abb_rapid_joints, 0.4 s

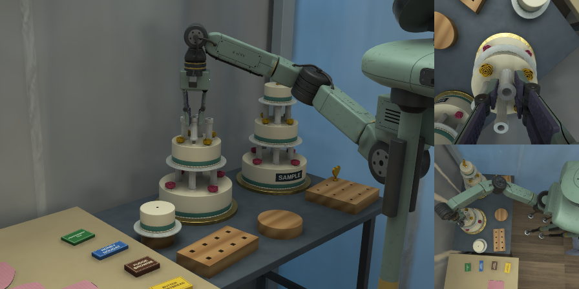R joints 6 109 -76 62 -79 110 -85, 761 272 302, 0 1 -100, 57 82 1, 23. Torso joints 611. Base. Camera -648 1083 727, 81 -51 -30, -53 -85 2
MoveAbsJ [6.3,108.9,-76.0,62.3,-78.8,110.3,-84.8], vmax, fine, tool0;
g_MoveTo 23.1;
Set_torso [611.3];
Set_base [0.0,0.0,0.0];

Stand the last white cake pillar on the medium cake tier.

MoveAbsJ [7.0,107.8,-76.4,64.0,-79.0,109.2,-84.1], vmax, fine, tool0;
g_MoveTo 22.3;
